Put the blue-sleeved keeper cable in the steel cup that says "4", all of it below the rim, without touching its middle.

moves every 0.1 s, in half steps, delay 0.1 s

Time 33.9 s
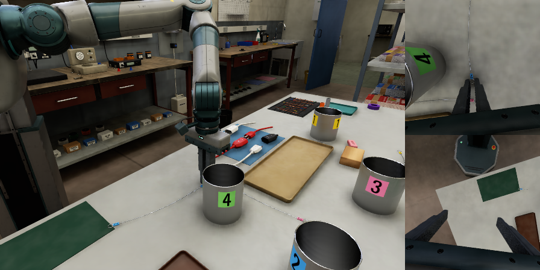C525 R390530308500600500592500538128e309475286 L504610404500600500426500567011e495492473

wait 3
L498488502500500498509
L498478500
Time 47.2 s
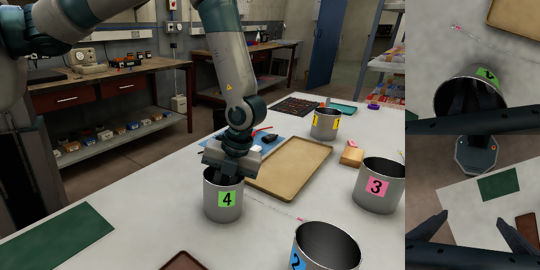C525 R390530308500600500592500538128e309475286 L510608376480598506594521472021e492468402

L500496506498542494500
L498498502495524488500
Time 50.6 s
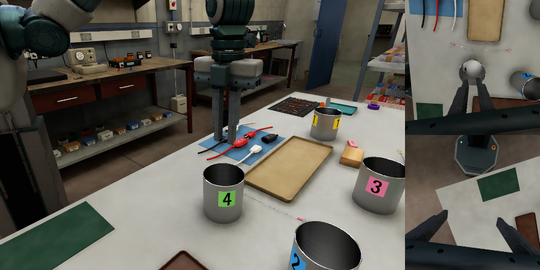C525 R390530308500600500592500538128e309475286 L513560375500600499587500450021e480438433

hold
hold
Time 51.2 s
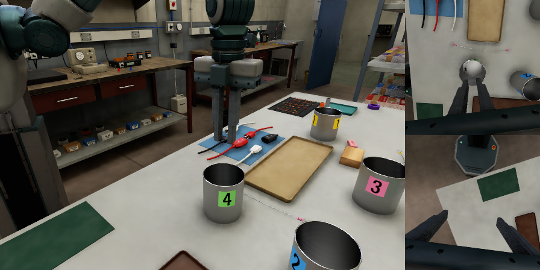C525 R390530308500600500592500538128e309475286 L513560375500600500587500450021e480438433

done
